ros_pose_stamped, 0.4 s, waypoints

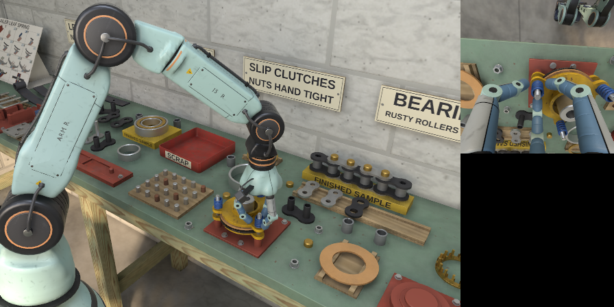R 336 -287 91, 0 0 -100, 45 89 0, 31, tips 0 -23 147, 21 12 147, -20 12 147. Base. Camera -337 -685 707, 71 51 -49, 59 -81 0
pose: {position: {x: 0.3358, y: -0.2874, z: 0.0914}, orientation: {x: 0.230, y: 0.973, z: 0.000, w: 0.002}}
gripper: {position: 0.0308}
thumb: {thumb_x: 0.0000, thumb_y: -0.0234, thumb_z: 0.1466}
index: {index_x: 0.0207, index_y: 0.0116, index_z: 0.1466}
middle: {middle_x: -0.0198, middle_y: 0.0117, middle_z: 0.1468}
base: {forward: 0.0000, left: 0.0000, turn_left: 0.000}

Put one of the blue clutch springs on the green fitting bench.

pose: {position: {x: 0.3364, y: -0.2865, z: 0.0916}, orientation: {x: 0.230, y: 0.973, z: -0.001, w: 0.003}}
gripper: {position: 0.0237}
thumb: {thumb_x: 0.0000, thumb_y: -0.0184, thumb_z: 0.1466}
index: {index_x: 0.0167, index_y: 0.0096, index_z: 0.1466}
middle: {middle_x: -0.0148, middle_y: 0.0087, middle_z: 0.1468}
